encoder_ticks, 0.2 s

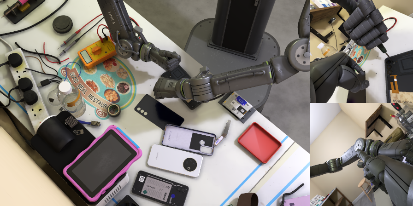R joints 42 56 -88 91 10 59 124, 369 -111 131, -53 84 9, 84 52 15, 0, tips 59 78 67, 20 36 49, 5 35 43, -10 34 39, -24 31 41. L joints 60 7 -87 67 96 -38 -47, 481 -152 38, 0 -20 -98, 0 98 -20, 6, tips 12 -26 105, 13 -53 105, 6 -37 62, -8 -34 55, -18 -33 50. Torso joints 717. Base. Camera 1045 67 1380, -36 -16 -92, -34 94 -3
2527,2686,1047,3081,2165,2722,3458,0,59,78,67,20,36,49,5,35,43,-10,34,39,-24,31,41,2730,2126,1062,2814,3144,1616,1514,6,12,-26,105,13,-53,105,6,-37,62,-8,-34,55,-18,-33,50,717,0,0,2048

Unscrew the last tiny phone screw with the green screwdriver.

2564,2658,1020,3027,2115,2804,3518,0,54,81,67,20,38,46,4,38,44,-11,36,38,-24,32,39,2730,2125,1062,2813,3144,1615,1513,7,12,-25,105,13,-53,105,6,-37,62,-8,-34,55,-18,-33,50,717,0,0,2048
